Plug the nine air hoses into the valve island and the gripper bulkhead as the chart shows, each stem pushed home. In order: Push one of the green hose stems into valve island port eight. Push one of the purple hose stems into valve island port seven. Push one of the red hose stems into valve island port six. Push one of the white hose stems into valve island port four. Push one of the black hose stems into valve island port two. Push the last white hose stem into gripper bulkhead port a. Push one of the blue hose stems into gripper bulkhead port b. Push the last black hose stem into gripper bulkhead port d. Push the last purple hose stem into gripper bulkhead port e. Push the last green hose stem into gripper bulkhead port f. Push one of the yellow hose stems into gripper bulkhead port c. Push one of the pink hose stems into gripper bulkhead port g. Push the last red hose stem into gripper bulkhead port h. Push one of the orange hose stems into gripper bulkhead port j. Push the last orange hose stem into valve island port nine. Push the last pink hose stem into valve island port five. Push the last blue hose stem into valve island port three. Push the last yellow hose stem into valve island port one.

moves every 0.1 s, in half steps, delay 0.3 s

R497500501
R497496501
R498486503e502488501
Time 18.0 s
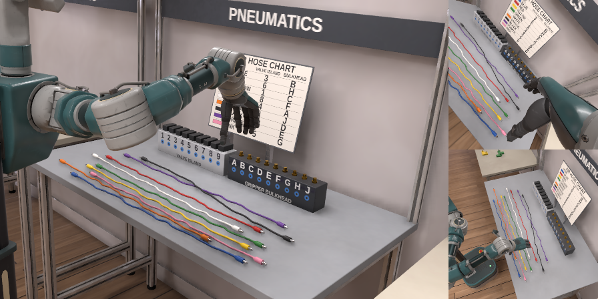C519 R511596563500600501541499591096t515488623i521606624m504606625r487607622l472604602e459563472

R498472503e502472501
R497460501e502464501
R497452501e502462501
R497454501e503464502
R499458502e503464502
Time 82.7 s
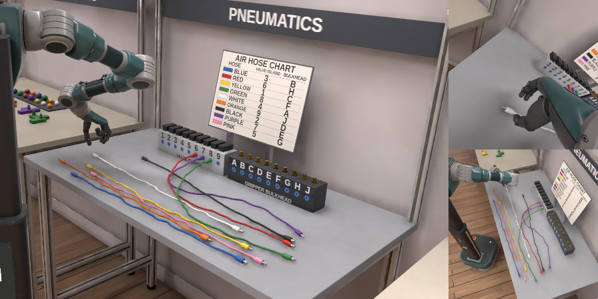C519 R381662723500600501575500566040t515519624i524574625m507574625r490540566l478539560e433582673

hold
R499498497
R499500497t500503500i500498500m500497500
R500508496500498500500t500505500i500495500m500495500
R502518497500494500500t500505500m500495500
R502524497t500505500i500495500m500495500
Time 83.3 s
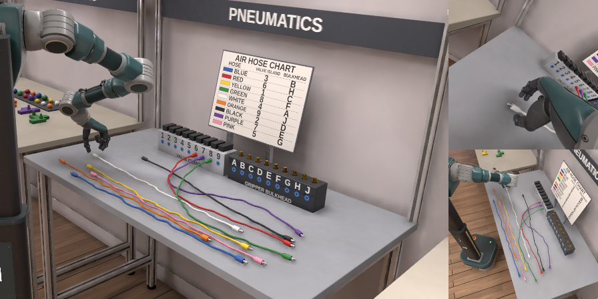C519 R381667723499600501572500570040t515519624i524574625m507574625r490540566l478539560e432584673

R499524497t500504500i500496500m500495500
R497520496t500504500i500495500m500495500e494504503
R499514497t500505500i500495500m500495500
R498506499t500505500i500495500m500495500
Rt500505500i500495500m500495500
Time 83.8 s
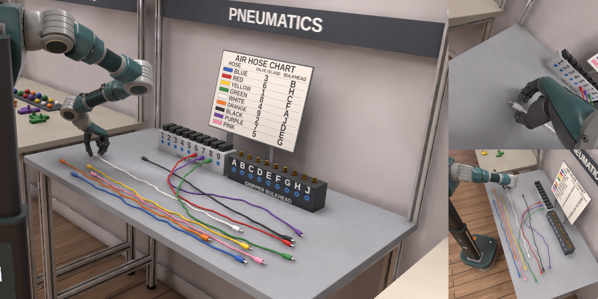C519 R381672723499600501570500571026t515526625i524567625m507567625r490540566l478539560e431586672

R499504497t500506500i500495500m500494500
Rt500506500i500495500m500494500
R501504498500500500500t501507499i500495500m500494500
Rt501503499i500495500m500500499
Rt501508498i499499499m500497498
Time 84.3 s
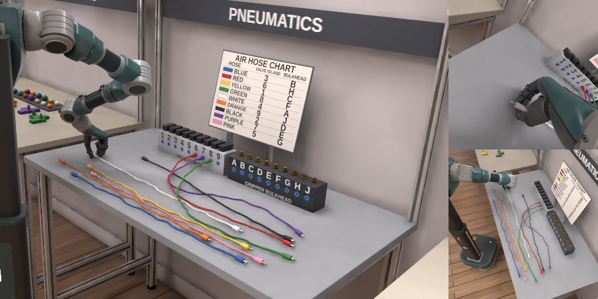C519 R381674723499600501570500571014t514530625i524559625m507559626r490540566l478539560e430586673

Rt501514496i499497498m499495497r500500498l501500498
Rt502520494i498494497m499491497r500500497
Rt502521493i498492497m499491496r500500497l501500497
R502502497r500500497
R500494496r500500497l501500498
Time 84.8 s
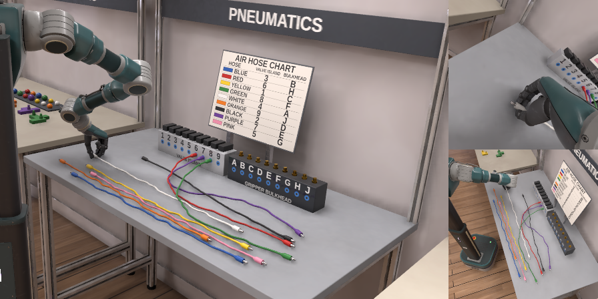C519 R381674723498600501570501572010t514531625i524556625m507556625r490540566l479539559e431586673

R502484497r500500497l500500498
R505468496500502500500t502519494r500500497l500500498
R514456492500506500500
R527446488500514500500r500501497l500501498
R540442486500522500500
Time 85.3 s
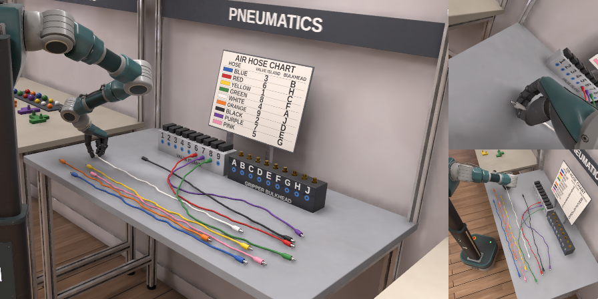C519 R381673723499600501570501571009t514533625i523556625m506556626r490540561l479539555e431586673

R548452483500528500500
R554466482500534500500r500501499l500501498e527474488
R557482479498542499500
R559494480497548501500
R560502479499548502500t501519494r499501499
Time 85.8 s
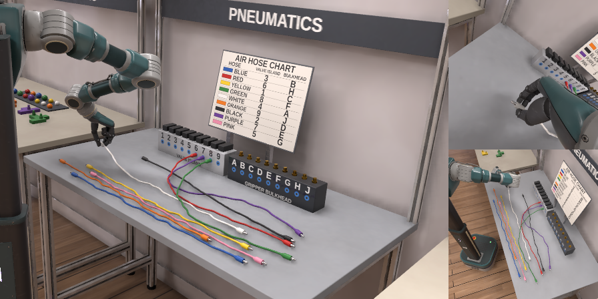C519 R390659720498600501580501560009t514533625i523556625m506556626r490541558l479540553e439579670

R562502479500548500500
R563502478498548499500
R560502479499548502500
R560504479499548502500
R563502478500548500500
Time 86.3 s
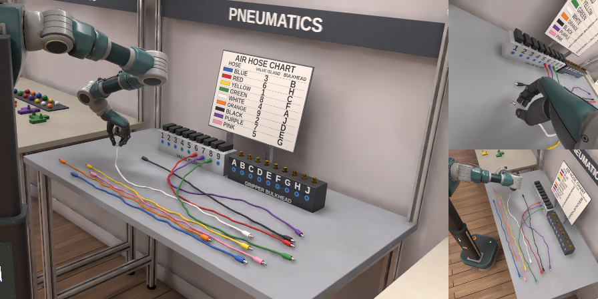C519 R407658715497600501598502521009t514533625i523557625m506556626r490542556l478541551e445576665

R563502478500548500500e518482485
R560502479499548502500
R560502479499548502500
R562502479502548501500
R562502484502548501500
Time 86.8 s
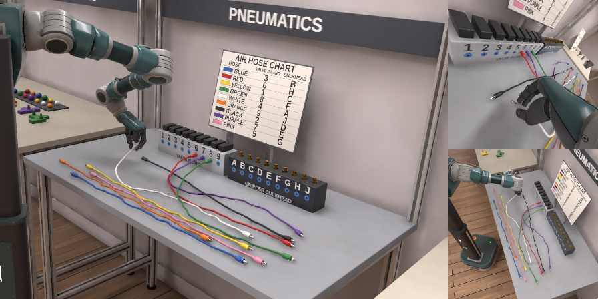C519 R424659710496600502597504475009t514533625i523557625m506556626r490542556l478541551e450573661

R558502494500546500500
R556506515500530500500
R554510535502512501500
R552512550
R551512556500502500500
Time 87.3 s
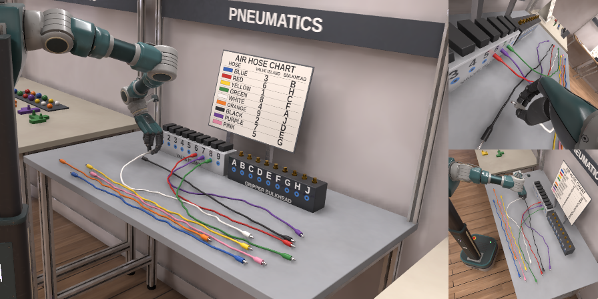C519 R441660707496600504576505435009t514533625i523557625m506556626r490542556l478541551e453570657

R543512549500502500500
R533508539
R519502520
hold
R497498496
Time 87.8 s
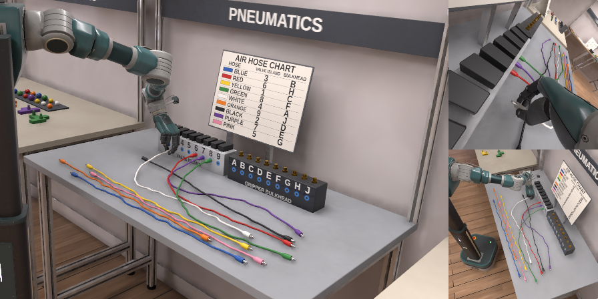C519 R455664720495600504571506430008t514533625i523557625m506556626r490542556l478541551e447575663

hold
R498500499
R506500506503494499500t500518494i499492497r500501499l500501500
R514498512503488499500
R515498511
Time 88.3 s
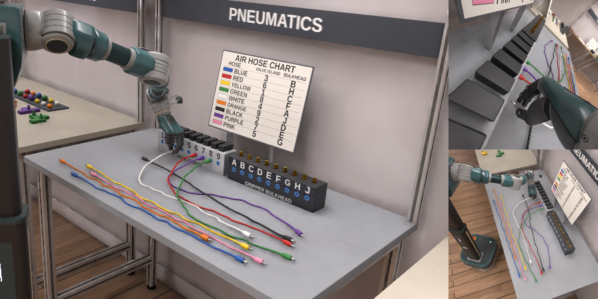C519 R458665723495600504571506430008t514533625i523557625m506556626r490542556l478541551e445576665

R510498508
R507498508
R506498506
R502498501
hold
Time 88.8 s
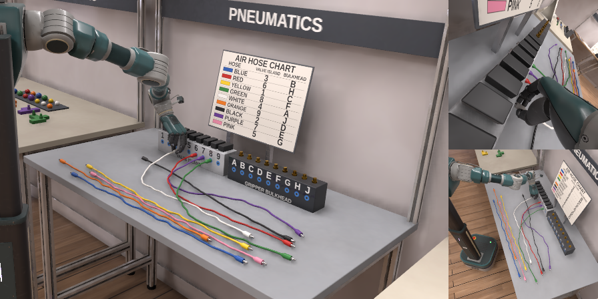C519 R461665726495600505575507434008t514533625i524556625m506556626r490543556l478542551e444577666

hold
hold
R503498506505508496500t502525491i498489496m499487494
R507498516507516492500t503527490m499486493
R508496514506512494500
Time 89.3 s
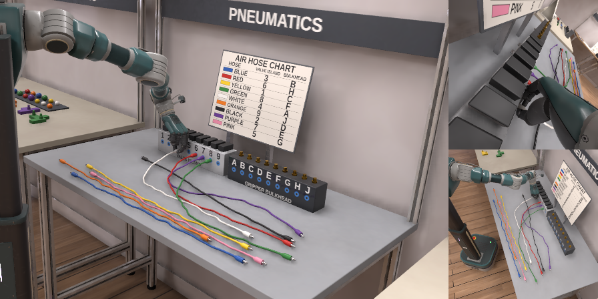C519 R462665727495600505575507434008t513533625i524556625m506556626r490543556l478542551e443577667

Ri498488495m499485492
hold
hold
R502498501498494503500t503514496i498494498m498492496
R498498495496490507500t500501500i499500500m499500500
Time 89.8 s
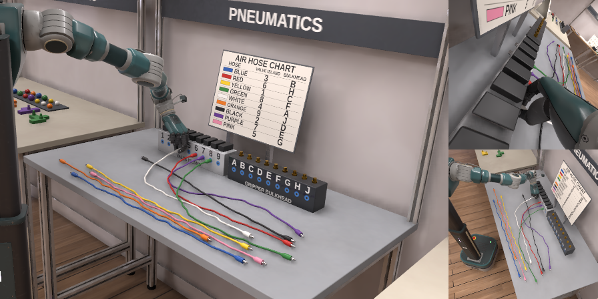C519 R463665728499600507570506429007t512534624i524556625m508557626r490543556l478542551e440578669

R491502491497492505500t500499500i500501500m499501500
R484506487t499499500i500502500m500502500e505496498
R484504487t499499500i500502500m500502500
Rt499498500i500502500m500503500
Rt501497499i500504499m499505499r500499504l501498502
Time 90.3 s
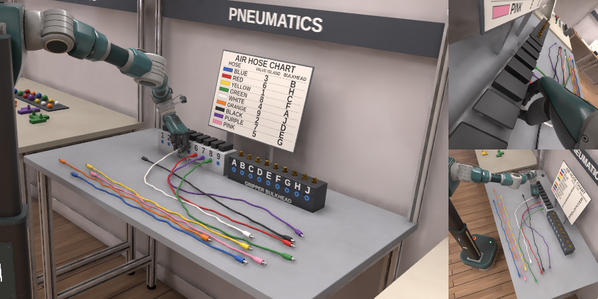C519 R462666727495600505573507432012t512532625i525558626m508558626r490543556l478542551e442578668

Rt502499499m499503499r500499503l500499502
Rt503501499i499502500r500498506l500499504
Rt502501500m499500500r500499504l500499503
Rt502505500i500497500m499495500r500499507l501498506
Ri500496500
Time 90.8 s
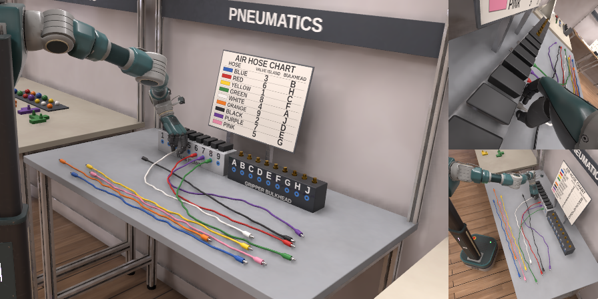C519 R461666726495600505573507432018t513530624i524562625m507563625r490542559l478541553e443577667

Ri500496500m500495500r500500503
Rt500499500i500496500m500495500
Ri500501500m500495500
Rt500499500m500497500
Rt502516495i498493498m500495497r500500499l500500499
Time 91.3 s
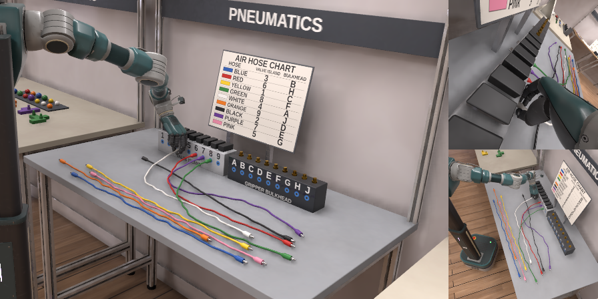C519 R461666726495600505573507432011t515533624i524559625m506558626r490540566l479539559e443577667

Rt503529489i497486495m499490493r500500497l501500497
R499498497t502520493i498490497m499492495
R501496498500502500500t502522492i499489496m499490495r500500497l501501497
R503496504500504500500t503525490i498487495m499488494r500500497l501501497
R505496512500506500500t504528488m499487493
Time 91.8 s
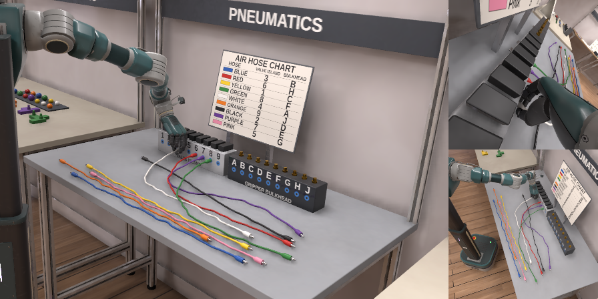C519 R461666726495600505573507432007t515535624i523558625m506556625r490540564l479539557e442577667

R510494519501508498500t505531486i497485494m500485492r500500497l500500498
R511494525501510498500t506534483i497482492m500483490l500500498
R512494523503508499500t507537480i497480491m499481489r500501497
R507496516t507537481i497480491m495479489l500501498
Rr500501498
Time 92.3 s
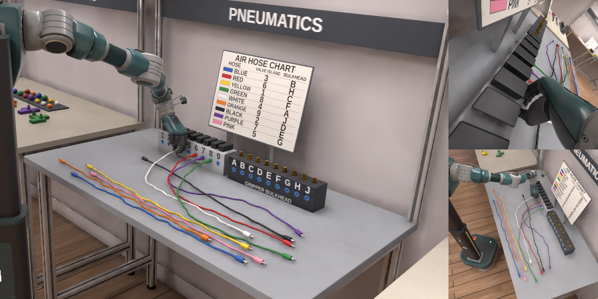C519 R461666728495600504569506428007t513536624i523558625m508557625r490540560l479540553e439578670

Rr500501498l500501499
hold
R505496507503494499500
R505498498503486499500i499478490m498477487r499501499l500501500
R504498493503486499500
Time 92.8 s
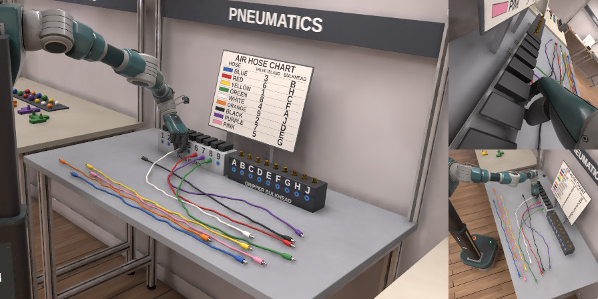C519 R462666729495600504567506426006t510537623i520558626m506558626r490542557l479541551e435580673

R499498490503492499500
R497498494t508538480i494479491r500501500
hold
hold
R500496500
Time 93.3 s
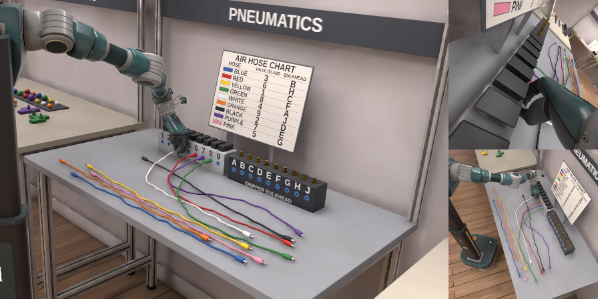C519 R462666728495600504572507431006t513536624i527557625m507556626r490543556l478542551e440578669

hold
Rt505535483i491483493m498482490
R503496504t502516493i493497497m499496495r500500503l500499501
Rt501493500i497510500m500512499r500496506l500499504
R501498498t501484501i499515500m500514499r500498505l501498505
R498490492t502481501i500516500m500517500r500498506
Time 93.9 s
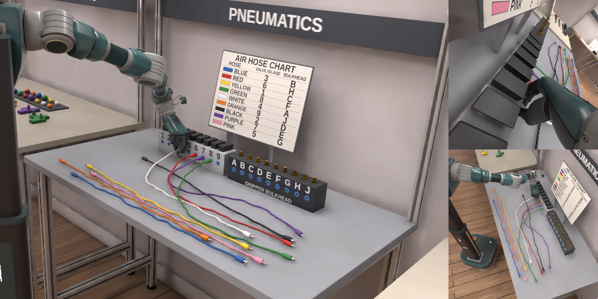C519 R462666728495600505572507431006t514536624i526557626m507556626r490543556l478542551e441578669

R492474486t500487500i499513499m500510500r500500504l500500502
R480460478500496500500t500496500i499505499m500504500r500499503l500500502
R468450466500492500500i500499500r500500502
R456448455500484500500t500501500l500500502
R449450444500476500500t500501500
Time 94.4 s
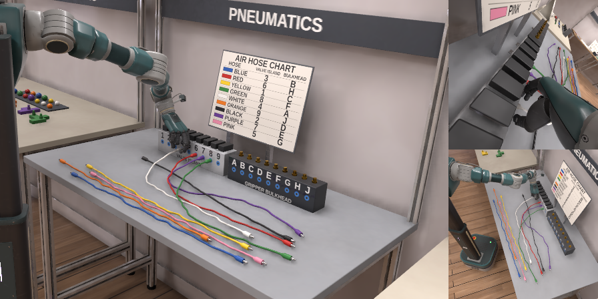C519 R461663727495600505573507432042t515519624i524576625m506575625r490540565l478540556e443576667

R452460443498466499500
R460472453498456499500
R469486462497450501500l501499501
R477492467498448499500
R483496470498450499500
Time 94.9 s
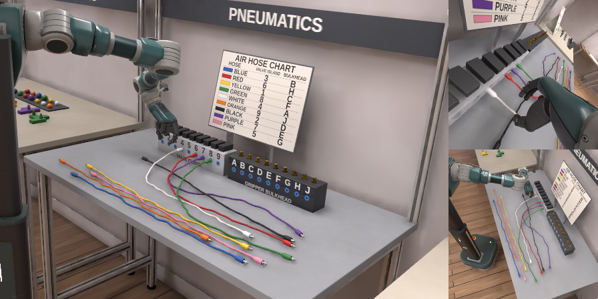C519 R450650714496600504587505451040t515519624i524574625m506574625r490540566l478540559e455565656

R482496471498450499500
R482498471498450499500
R482496471501450498500
R484496471501450498500
R483496470501450498500
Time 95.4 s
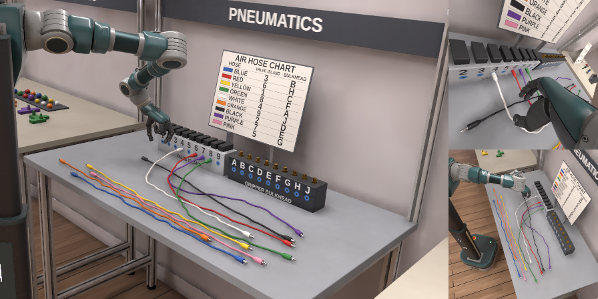C519 R445649706496600500600504497040t515519624i524574625m506574625r490540566l479539559e461558648

R483498470500450500500
R482496471500450500500
R482496471501450498500
R482496471501452498500
R485496473501456498500
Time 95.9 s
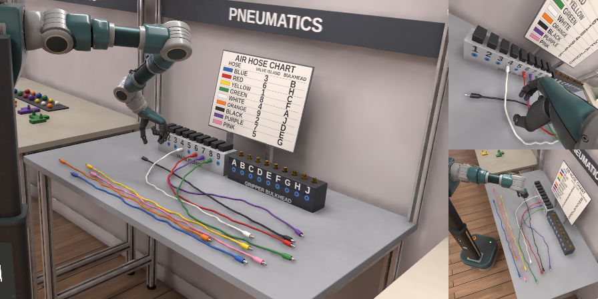C519 R440648698498600499590502543040t515519624i524574625m506574625r490540566l479539559e464550641

R488496477502462501500
R491498483502474501500
R495500493500488500500
hold
R498498499
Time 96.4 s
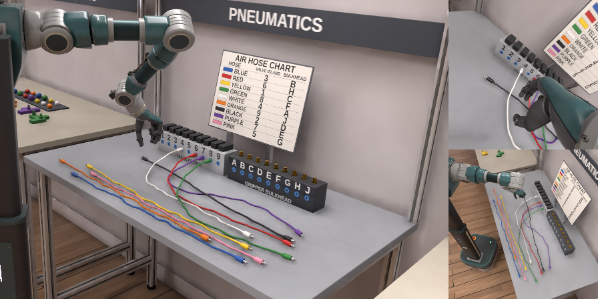C519 R437648692499600500566500575040t515519624i524574625m506574625r490540566l479539559e466541636

hold
B503501500
B513503499
B526507499
B537510499
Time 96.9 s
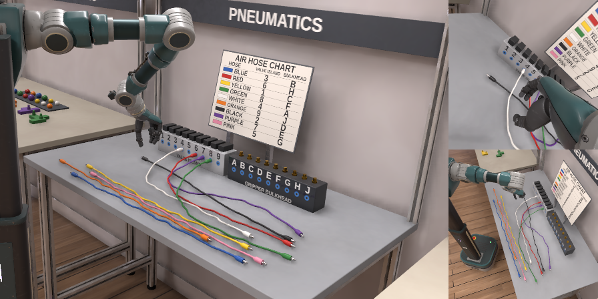C519 R436647692500600500563500577040t515519624i524574625m506574625r490540566l479539559e466540635

R492502510 B543511499
B542511499
B535509499
B523506499
B509502499
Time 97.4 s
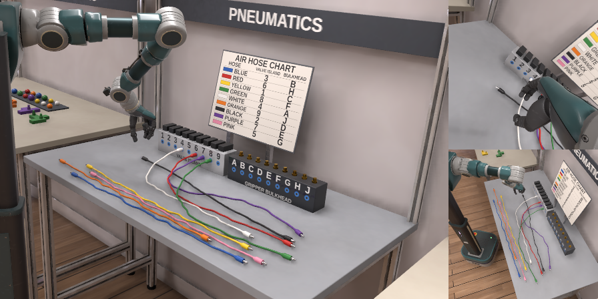C519 R428648707500600500564500577040t515519624i524574625m506574625r490540566l479539559e459541648

hold
hold
hold
hold
hold
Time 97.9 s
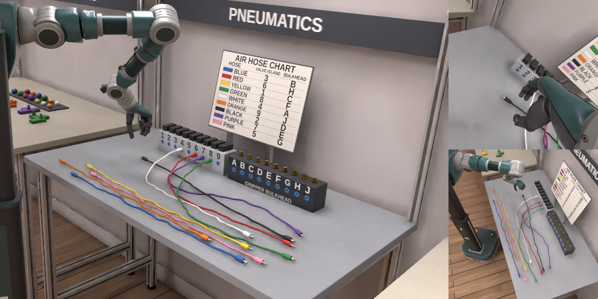C519 R425647713499600500564500577040t515519624i524574625m506574625r490540566l479539559e454539657

hold
hold
hold
R508516514
R519534531
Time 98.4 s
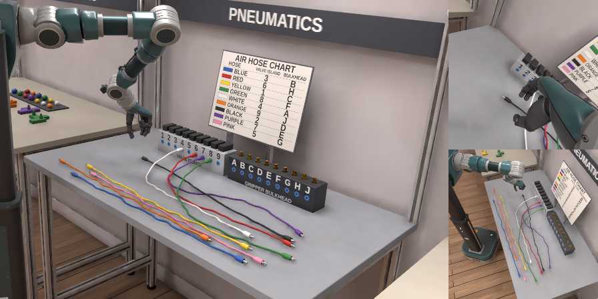C519 R424648714500600500564500577040t515519624i524574625m506574625r490540566l479539559e454540657

R522546538502500501500
R520552534
R512554520
R505550507
R500542500
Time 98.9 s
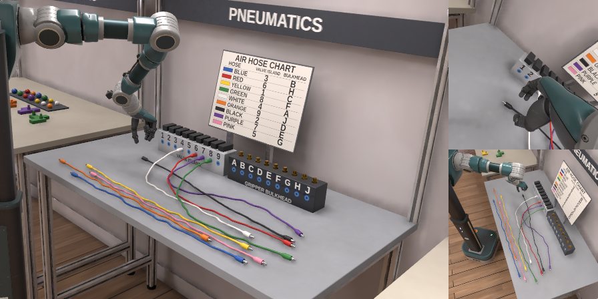C519 R428656721499600500564500577040t515519624i524574625m506574625r490540566l479539559e453545660

R497532496
R499518497
hold
R499498497
hold
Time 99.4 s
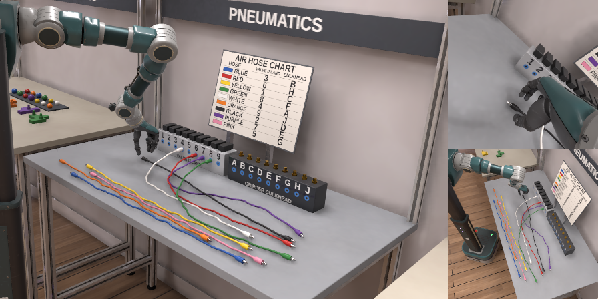C519 R430667723499600500564500577040t515519624i524574625m506574625r490540566l479539559e451555664

R499500497t500502500i500497500m500498500
R499508497501502498500t500504500i500495500m500496500
R500518500503504499500t500504500m500496500
R500524500502504501500t500504500i500495500m500496500
R499524497500502500500t500504500i500495500m500496500
R497518496i500495500m500496500
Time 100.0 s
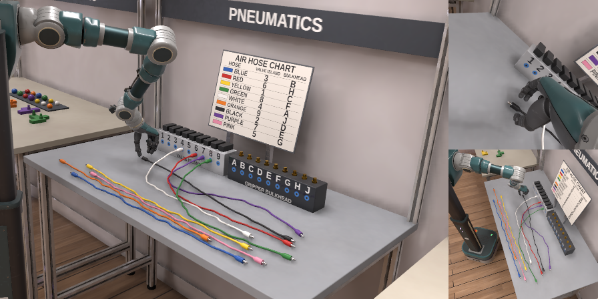C519 R430669723499600501565500576034t515522624i524571625m506572625r490540566l479539559e451556664

R498514499t500504500i500495500m500496500
Rt499504500i500495500m500496500
R499502497t499504500i500495500m500496500
R499502497t500504500i500495500m500496500
Rt500505500i500495500m500496500
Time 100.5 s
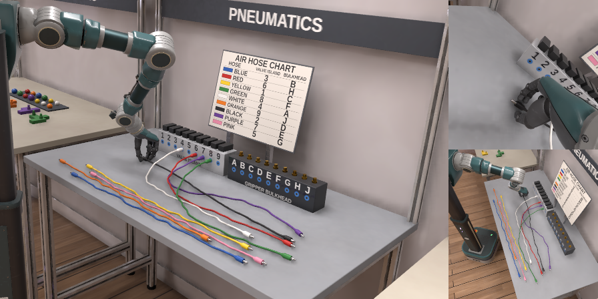C519 R430674723499600501566500575023t515527624i524563625m506566625r490540566l479539559e450561666

Rt500505500i500495500m500496500
Rt500506500i500494500m500496501
Rt500502499i500499499m500496500
Rt500502499i499500499m500495500
Rm500494499
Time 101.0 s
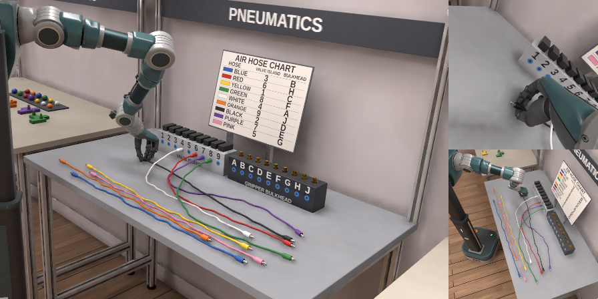C519 R430674723499600501566500575013t515530625i524556626m506559625r490540566l479539559e450561666

Rt500506499i499498500m500499500
Rt501513497i499495499m500498498r500500498l500500499
Rt501519495i499492498m499496497r500500497l501500497
Rt501519494i498491497m499493496
Rt501519494m499492496r500500497l501500497
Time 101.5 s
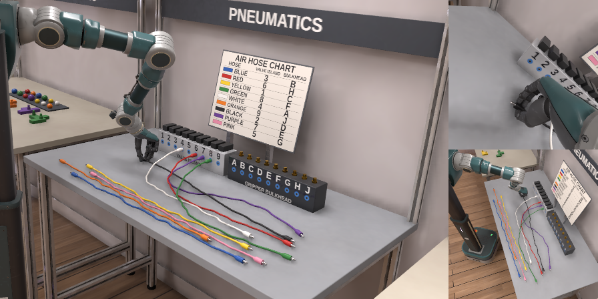C519 R430674723499600501566500575011t515530625i524556626m507555626r490540566l479539559e450561666

Rr500500497
Rt502518494r500500497l500500498
Ri499491496r500500497l500500498
hold
R499500497r500501497l500501498
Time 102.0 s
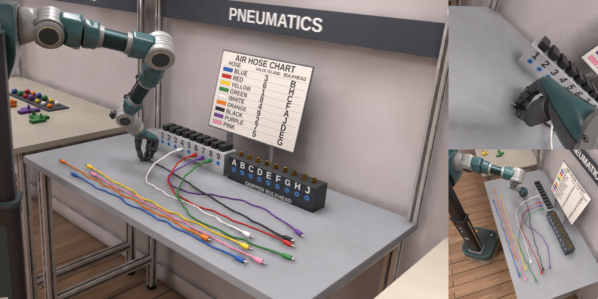C519 R430674723499600501566500575009t515532625i523555626m506556625r490540562l479539555e450561666

R499492497
R499482497
R497466498500504500500r500501499l500501499
R497452496500508500500
R496440495500516500500
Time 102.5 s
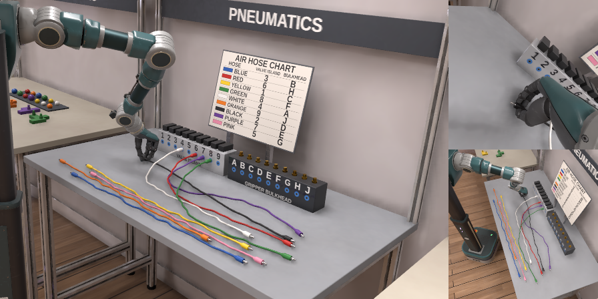C519 R430673723499600501566500575008t515532624i524555625m506556625r490540558l479540553e450561666

R496438495500524500500r499501499l500501499
R496452495500536500500
R496472495499544502500
R496488495499548502500r500502499
R497498494500548500500
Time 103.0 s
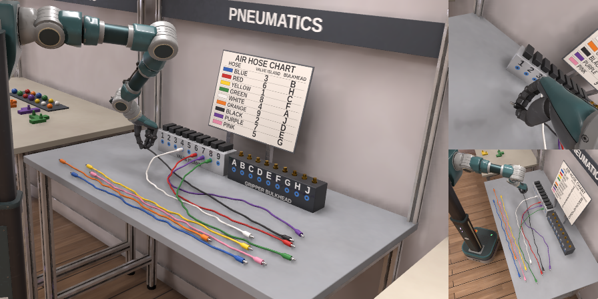C519 R430660722499600501577500564008t515532624i524555625m506556625r490542557l478542551e452553663

R495502493500548500500
R497502494499548502500
R497502494497548501500
R497502494497548501500t504518494i497491496
R497502494500548500500
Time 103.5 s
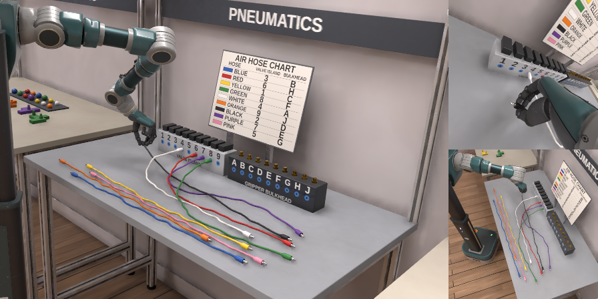C519 R429658721498600502597502524008t514532624i524555625m506556625r490543556l478542551e450557666

R497502494502548501500
R495502493501546503500e490510517
R497500494499546502500
R497500494500548500500
R497502494502548501500
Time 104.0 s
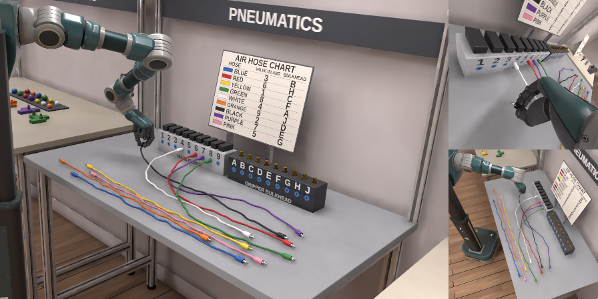C519 R429659720497600502598504479008t515532624i523555625m506556625r490543556l478542551e447563670

R501504498501548503500
R508504507499544502500
R521508523499528502500
R535510540502512501500
R545512550502504501500
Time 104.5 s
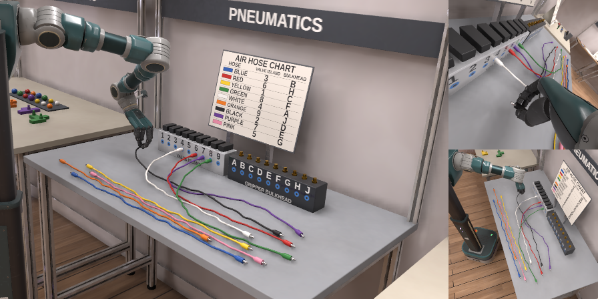C519 R429660719496600504579505439008t515532624i523555625m506556625r490543556l478542551e445566673

R548512557502502501500
R542510551501502498500
R532508536501502498500
R517502519
hold
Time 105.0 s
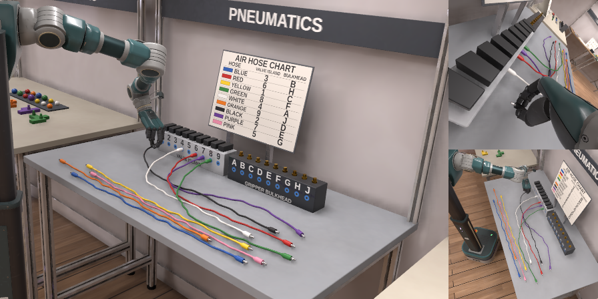C519 R440663732495600504572506431008t515532624i523555625m506556625r490543556l478542551e441571678

R499498497
hold
hold
hold
hold
